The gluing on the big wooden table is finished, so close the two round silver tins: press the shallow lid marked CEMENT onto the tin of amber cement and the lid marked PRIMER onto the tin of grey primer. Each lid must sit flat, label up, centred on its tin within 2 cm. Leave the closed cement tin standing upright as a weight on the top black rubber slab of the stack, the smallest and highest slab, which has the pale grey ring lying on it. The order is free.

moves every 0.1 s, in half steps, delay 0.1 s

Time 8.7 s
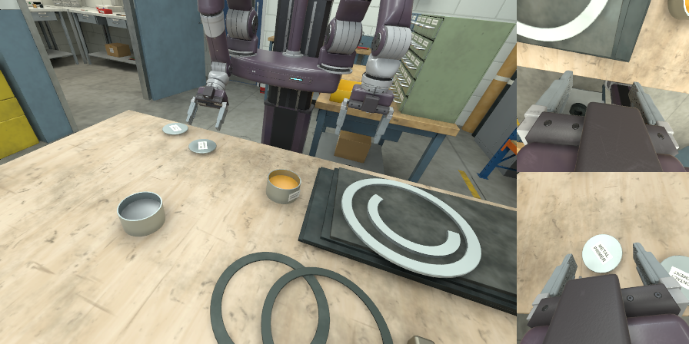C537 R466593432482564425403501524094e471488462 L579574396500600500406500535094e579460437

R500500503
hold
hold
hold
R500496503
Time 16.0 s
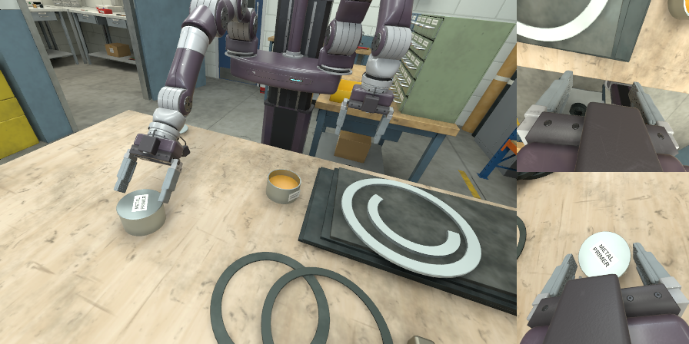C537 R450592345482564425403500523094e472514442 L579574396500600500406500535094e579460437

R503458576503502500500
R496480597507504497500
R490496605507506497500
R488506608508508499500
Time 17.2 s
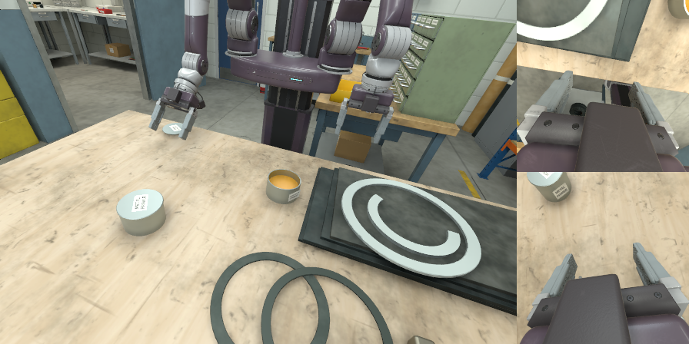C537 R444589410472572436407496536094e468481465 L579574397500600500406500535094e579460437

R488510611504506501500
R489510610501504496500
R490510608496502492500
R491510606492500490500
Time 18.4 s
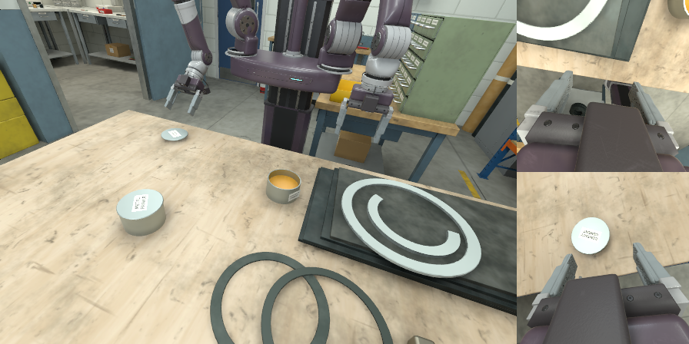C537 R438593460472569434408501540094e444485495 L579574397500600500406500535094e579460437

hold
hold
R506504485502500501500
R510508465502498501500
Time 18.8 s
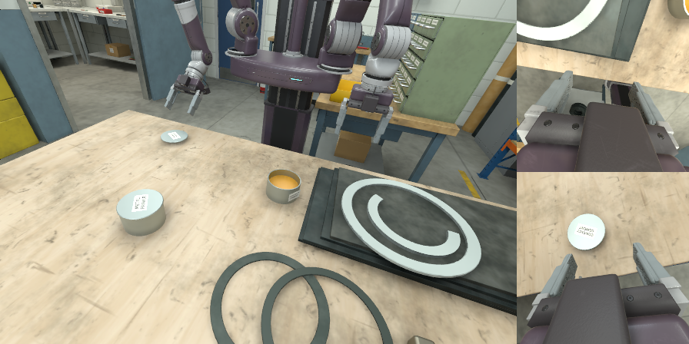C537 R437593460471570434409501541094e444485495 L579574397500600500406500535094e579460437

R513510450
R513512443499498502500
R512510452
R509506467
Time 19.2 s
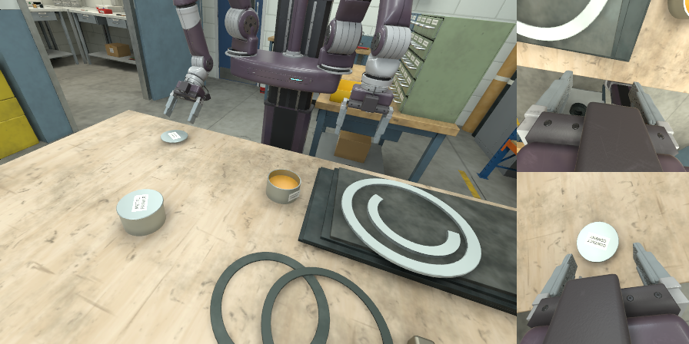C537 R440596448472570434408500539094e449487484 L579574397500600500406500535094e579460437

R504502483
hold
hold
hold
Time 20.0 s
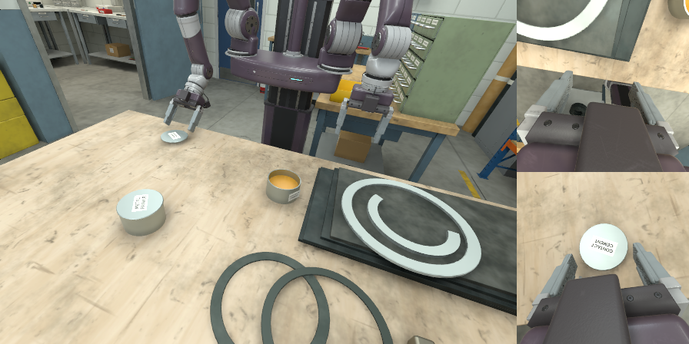C537 R441602443472570434408500538094e450493478 L579574397500600500406500535094e579460437

R491514481
R490504479
R490498476
R490498479
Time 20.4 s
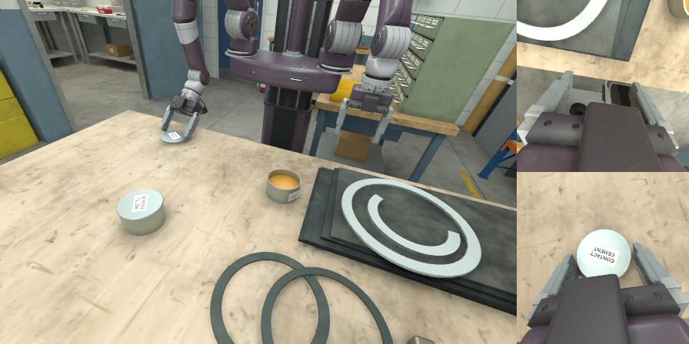C537 R438606438472570434408500538094e450497474 L579574397500600500406500535094e579460437

R496498488
R500498497
hold
R500498503500500500486
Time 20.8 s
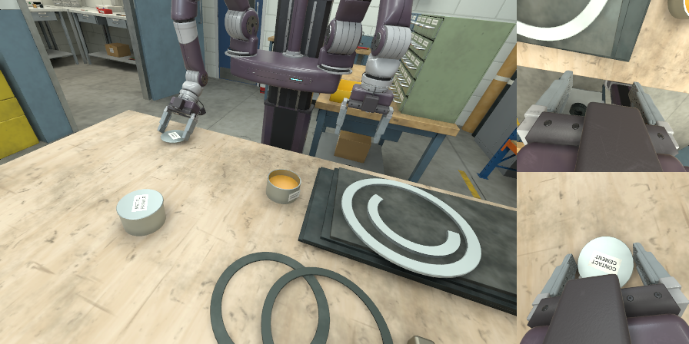C537 R437606436472570434408500538094e451496473 L579574397500600500406500535094e579460437

hold
hold
hold
R502496501
R508480496500498500500
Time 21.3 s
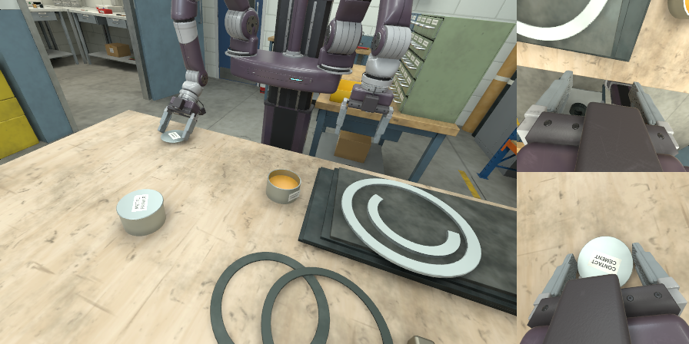C537 R437606436472570434408500538092e451496473 L579574397500600500406500535094e579460437

R518462488500496500500
R541458473498490499500
R563458456498486499500
R574458447500484500500
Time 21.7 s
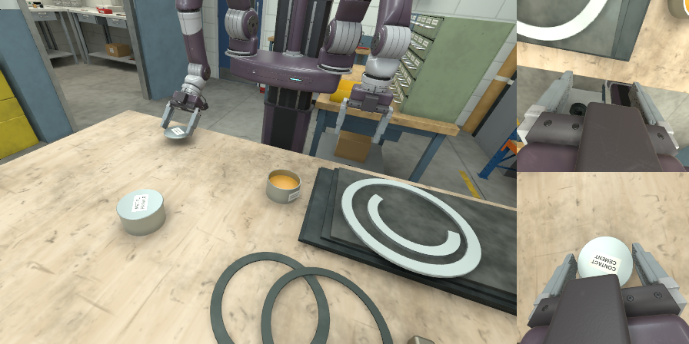C537 R444598431476570432406500534092e456490472 L579574397500600500406500535094e579460437

R578460445500482500500
R579460443498482499500
R578464445498482499500
R579472443498480499500
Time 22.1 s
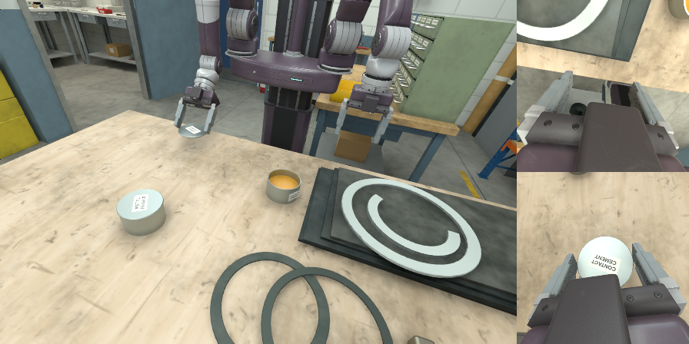C537 R461590419484570430402499522092e471481468 L579574397500600500406500535094e579460437

R581480440498478499500
R583488441501478498500
R583492441501478498500
R585494442498478499500
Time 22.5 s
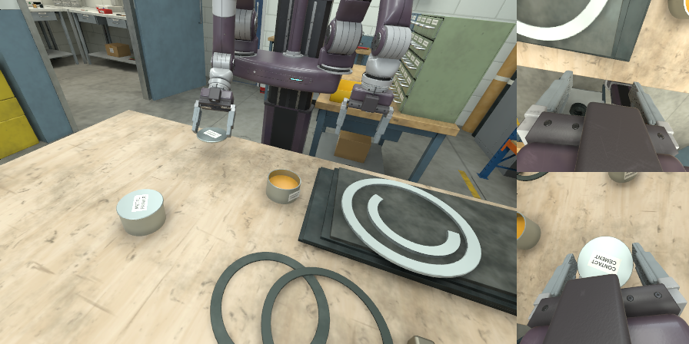C537 R479586406495570429400500507092e482478465 L579574397500600500406500535094e579460437

R585494442498478499500
R583496444500480500500
R582496442500482500500
R582494442498482499500
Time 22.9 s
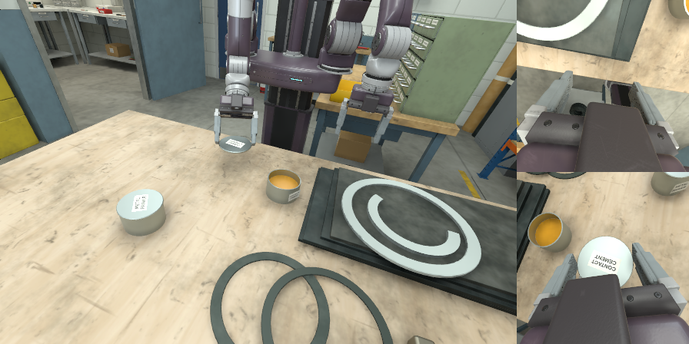C537 R498585393505570429400499492092e492480460 L579574397500600500406500535094e579460437

R582494442500484497500
R580494441500486497500
R579494443498486499500
R577494446500486500500
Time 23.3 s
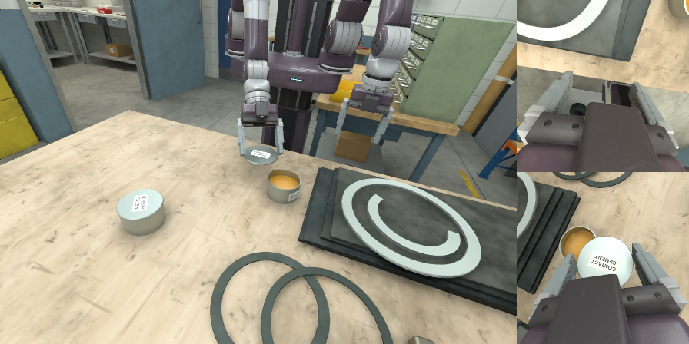C537 R517585380514570430402500481092e500484456 L579574397500600500406500535094e579460437

R570496452500488500500
R555496463498492499500
R537496475498494499500
R516496487
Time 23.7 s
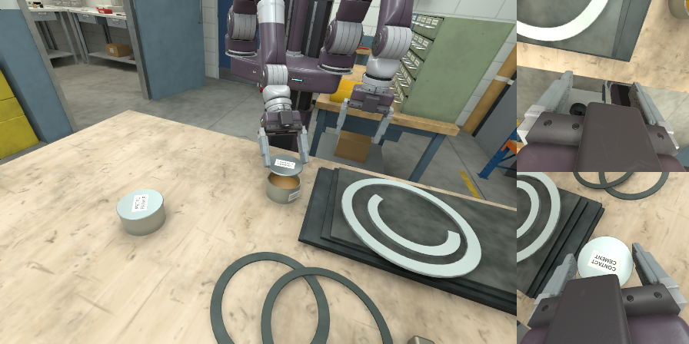C537 R531584371519570431404500473092e507489452 L580574396500600500406500535094e579460437

hold
hold
hold
R495518507
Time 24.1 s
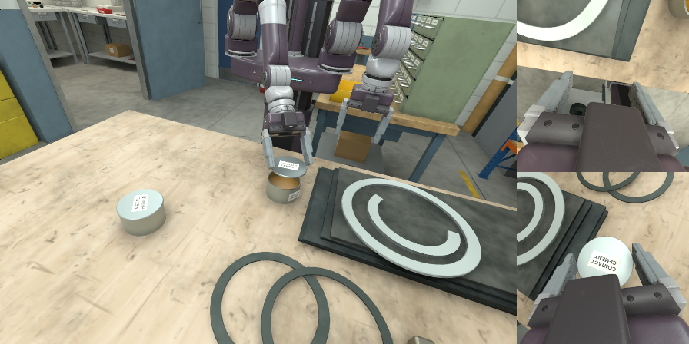C537 R532584370520570431404500472092e508490452 L579574397500600500406500535094e579460438

R493536510
R494536508
R495528507499502502500
R497522508
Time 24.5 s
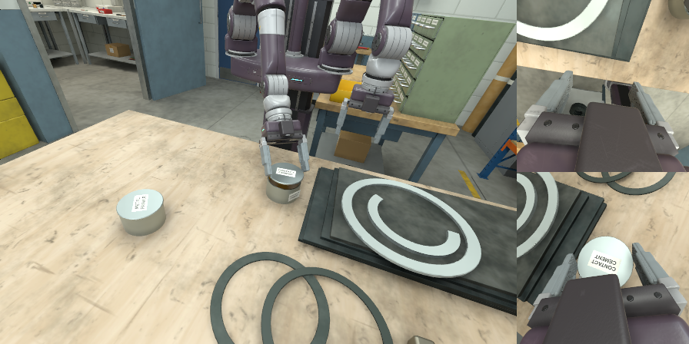C537 R532591371520570431404500473092e508494450 L579574396500600500406500535094e579460437

R498516506
R498514503
R499512502
R499510504
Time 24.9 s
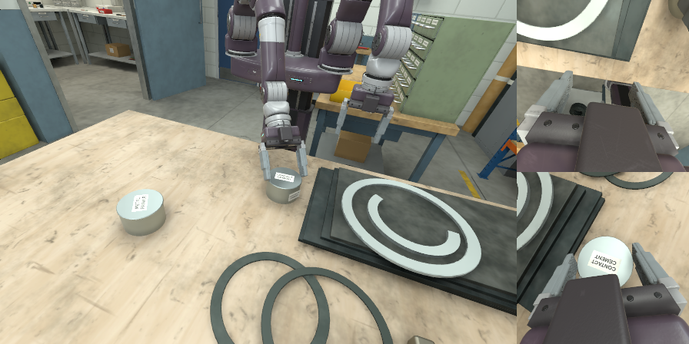C537 R531595371519570431404499473092e509497449 L579574397500600500406500535094e579460437

R499510504501500498500
hold
hold
R499504504503500500510
R498498506 L497498500498500499500
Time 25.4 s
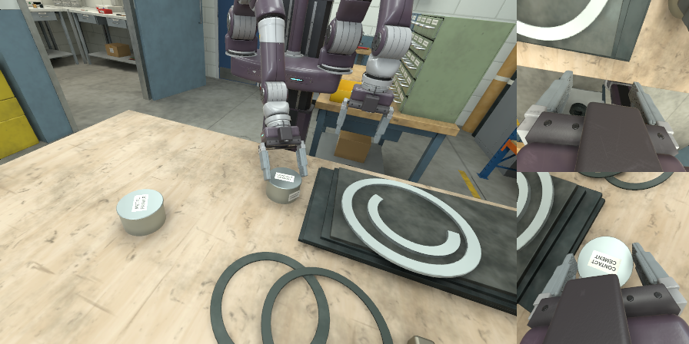C537 R531595371519569430404499473092e509498449 L579574397500600500406500535094e579460437

R495486518 L490502498493500500500
R491478538 L480506498484502501500
R488462545 L467508494474502502500
R482450546 L459510489469502503500
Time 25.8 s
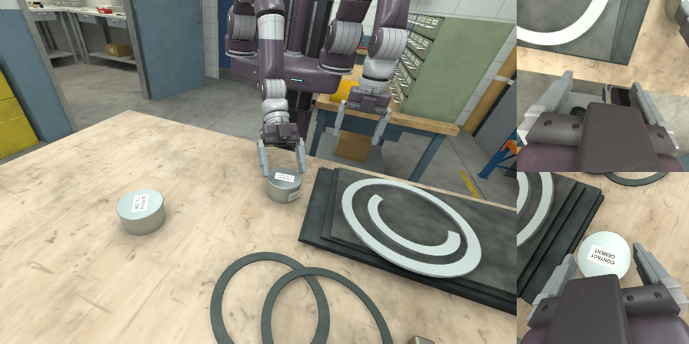C537 R530593375519570431404500473094e508494451 L577576395500600494407502536094e578460438

R459450545500506500500 L456512486467502506500
R433458543500512500500 L454514485465502508500
R415470541500516500500 L453514484465504508500
R405480541500520500500 L447514485466504510500
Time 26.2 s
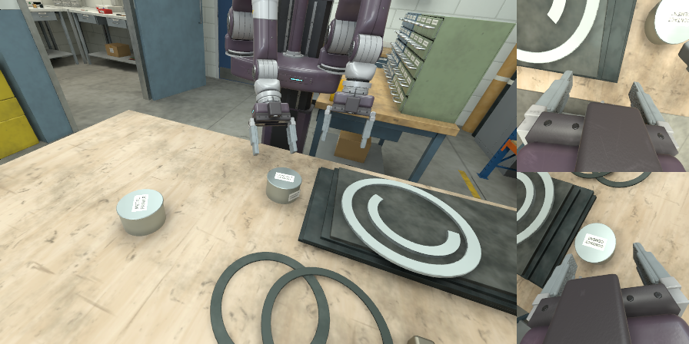C537 R521583384516569430403500477094e503482458 L568579392496595470407508536094e574461439

R402484539500522500500 L444512485466504513500
R400486538500522500500 L444512485468504514500
R403486537502522501500 L444514485469504517500
R412488536502522501500 L442516486470506518500
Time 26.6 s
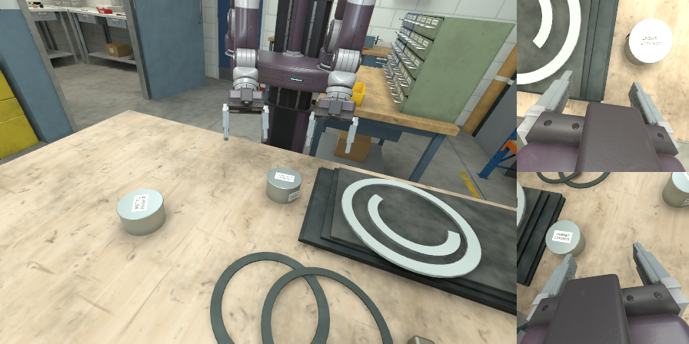C537 R500579392506569428400500492094e494476463 L557582388488585448407509536094e568467437

R433490529499518502500 L437518485475508519500
R455492520499512502500 L436518487482508519500
R476496510 L445518491490506515500
R492498504 L459514496498504510500
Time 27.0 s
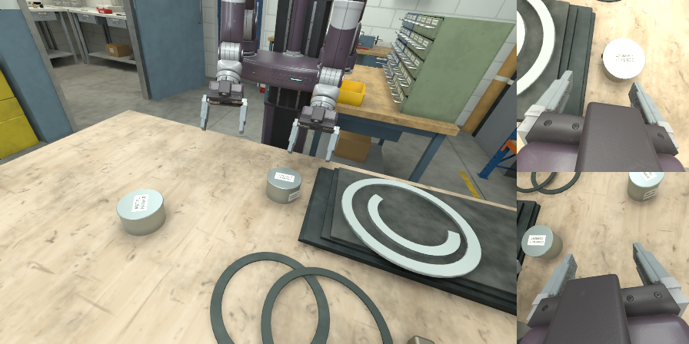C537 R485577397497569428400500504094e488473466 L543586384475571435408504539094e561477432

L480506498
L494500501
hold
hold
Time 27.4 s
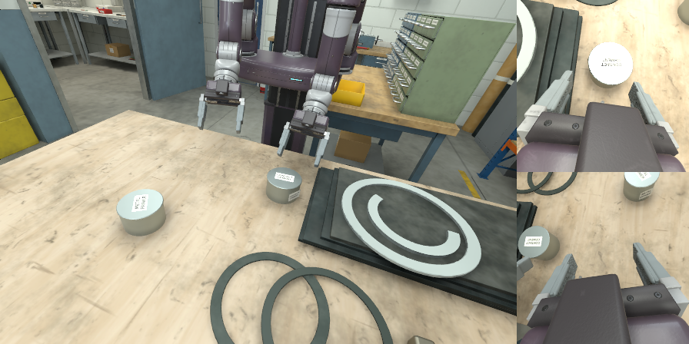C537 R484577398496569428400500505094e488473466 L538588383471569434409500541094e558480431

L493522500
L487546498
L485556497
L485558497
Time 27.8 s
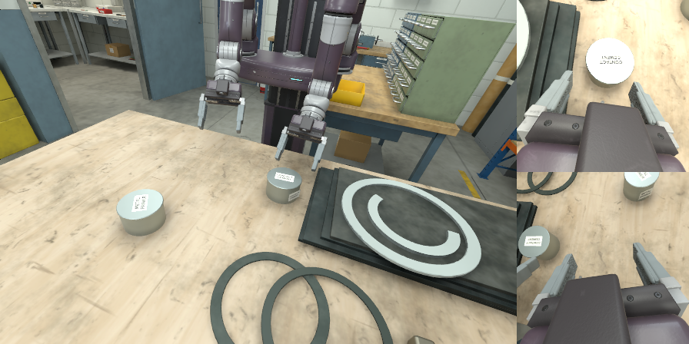C537 R484577398496569428400500505094e488473466 L536594382471569434409500541094e556485429

L484546491
L483534486
L485520480
L486506475
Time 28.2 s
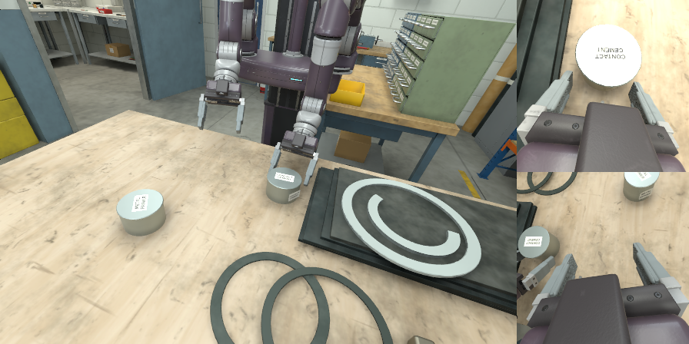C537 R484577398496569428400500505094e488473467 L532605380471569434409500541094e552496425

L487500476
L488498479
L494498488
hold
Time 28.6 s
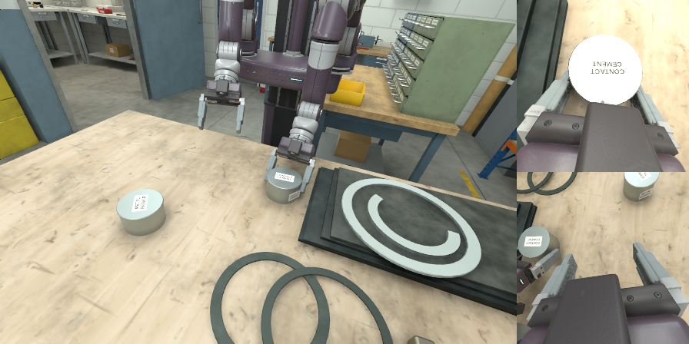C537 R484577398496569428400500505094e488473467 L530606374471570434409500541094e551497423

hold
L500498503500500500481
hold
hold
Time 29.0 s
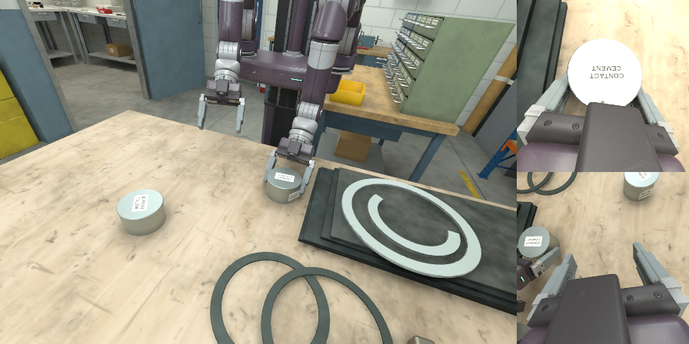C537 R484577398496569428400500505094e488473467 L529606374471570434409500541089e551497423

hold
L502494501
L508478499
L519458494498496499500
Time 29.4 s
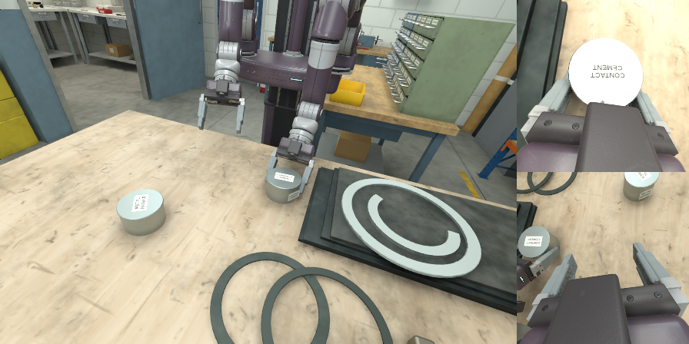C537 R484577398496569428400500505094e488473466 L530605374471570435409500541088e551497423

L543448484500490500500
L567444474500484500500
L582450467499480502500
L587458463497478500500
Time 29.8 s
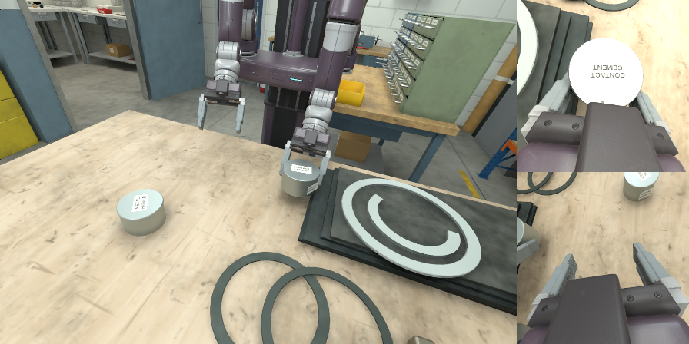C537 R484577398496569428400500505094e488473467 L541594369476570433406500533088e558488424

L592468459498478499500
L595476462498476499500
L595482462498476499500
L595488462498476499500
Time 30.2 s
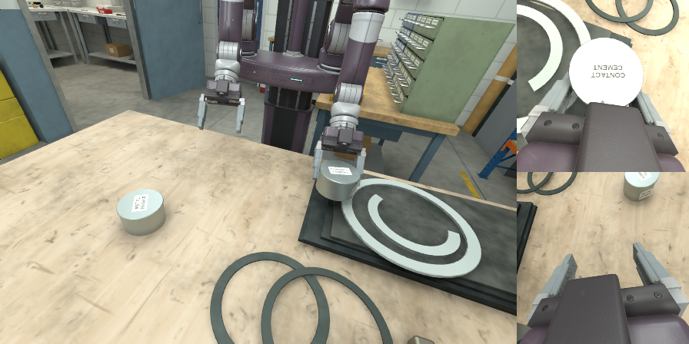C537 R485577398496569428400500505094e488473466 L562589361488570430401500516088e570483424

L595492462498478499500
L597492463498478499500
L597494463498478499500
L594496463497478500500
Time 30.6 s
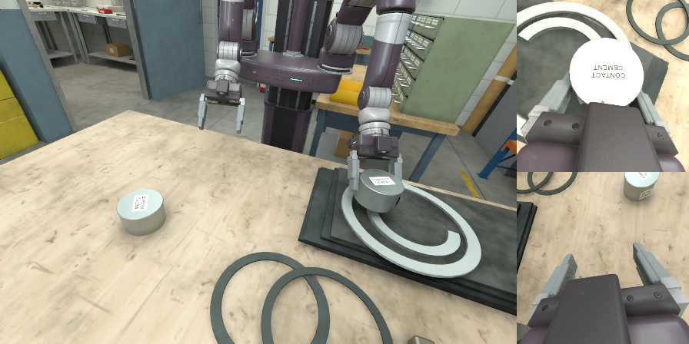C537 R485577398496569428400500505094e488473467 L583588352500570429400500500088e580484422

L590504465497478500500
L583512468498480499500
L565512477498486499500
L541508487498490499500
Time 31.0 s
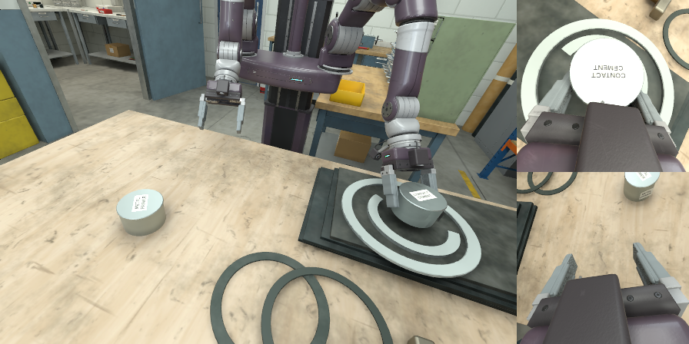C537 R485577398496569428400500505094e488473467 L602591345510570429401500486088e589488418

L519502494
L506496499
hold
hold
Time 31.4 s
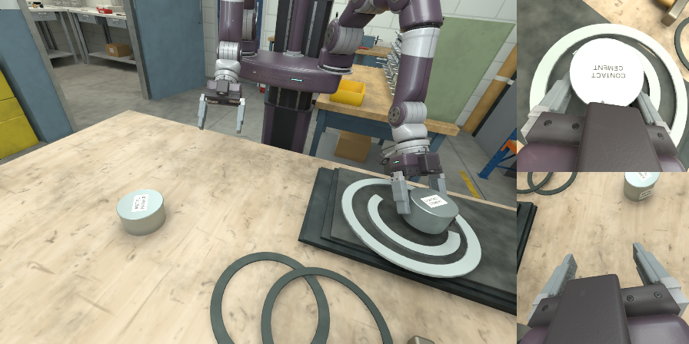C537 R485577398496569428400500505094e487473467 L606592343513570430402500483088e592491417

hold
L495498504
L491500506
L488502506
L489502505
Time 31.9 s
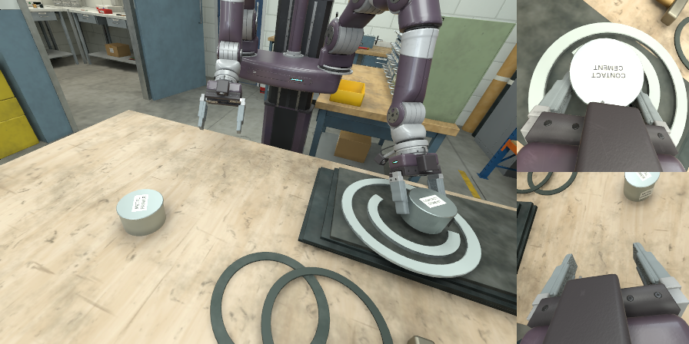C537 R485577398496569428400500505094e488473467 L606593344513570429402500482088e591491417

L489502505
L491502506
L491504506
L492504504
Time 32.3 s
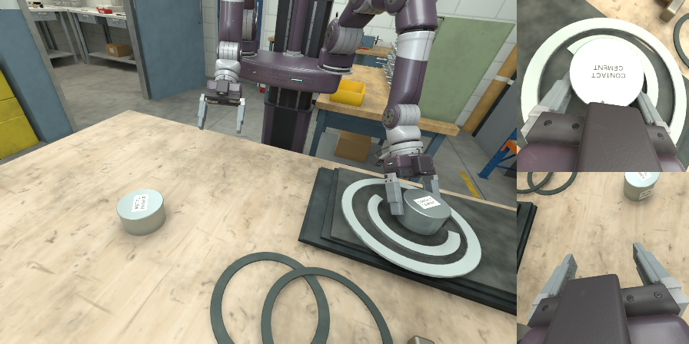C537 R485577398496569428400500505094e488473467 L604594344513570430402500482088e590492417

L495504504
L497506505
L498506503
L498496503
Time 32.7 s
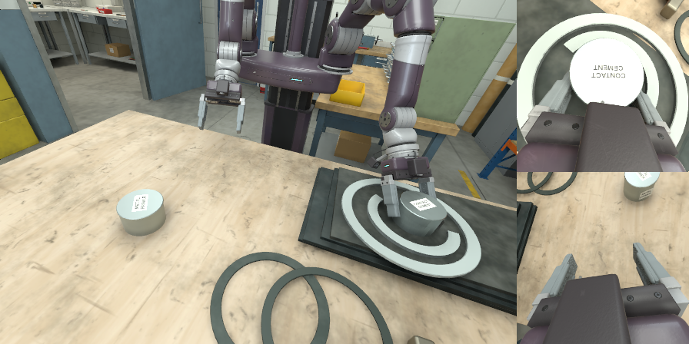C537 R485577398496569428400500505094e488473467 L603596344513569429402500482088e590494416

hold
hold
hold
hold
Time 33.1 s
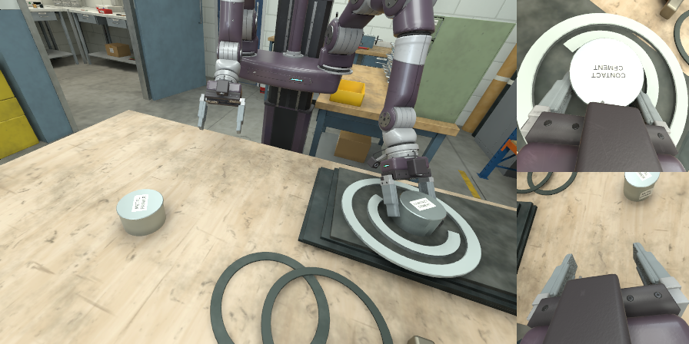C537 R485577398496569428400500505094e488473466 L602596344513570429402500482088e590493416

hold
L500498503500500500510
hold
L498496503
L498496503
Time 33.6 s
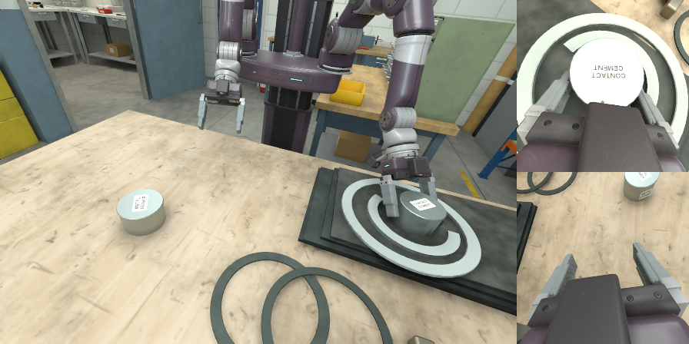C537 R485577398496569428400500505094e488473466 L603596344513570429402500482094e590494416

L499496504
L499484516
L494466533
L492442543
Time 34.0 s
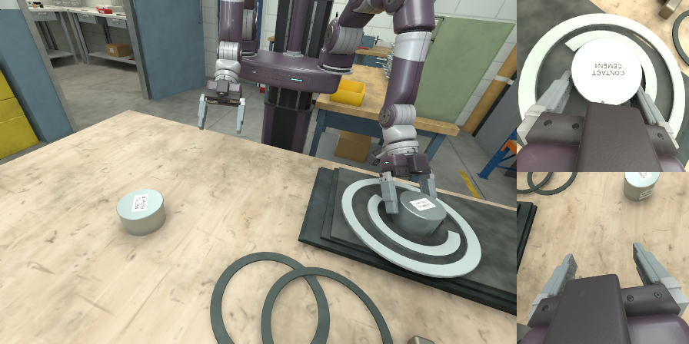C537 R485577397496570428400500505094e488473466 L602594346513570429402500482094e590492417

L491418548
L492408539
L494406525
L497422515
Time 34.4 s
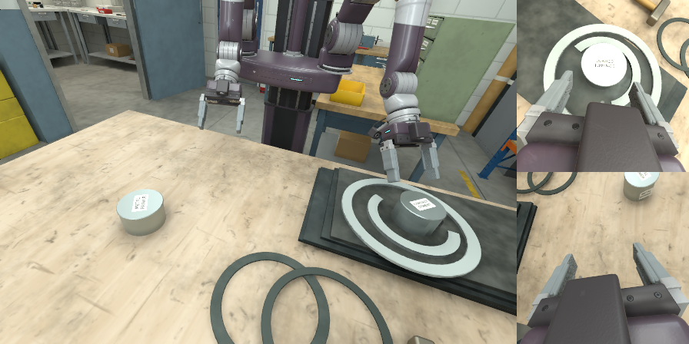C537 R485577398496569428400500505094e488473466 L600576355513569429402500482094e588477427

L498444510
L498468506
hold
hold
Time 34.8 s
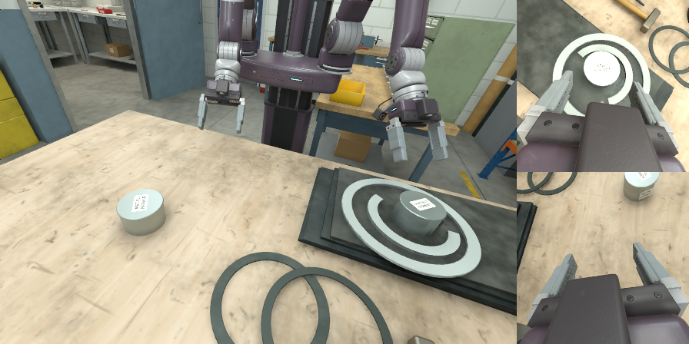C537 R485577398496569428400500505094e488473466 L600566357513570429402500482094e587467435

hold
L500496503
hold
hold
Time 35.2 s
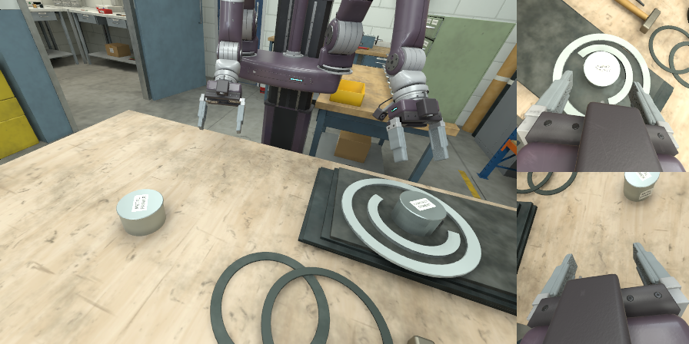C537 R485577398496569428400500505094e488473466 L600566357513570429402500482094e587467435

hold
hold
hold
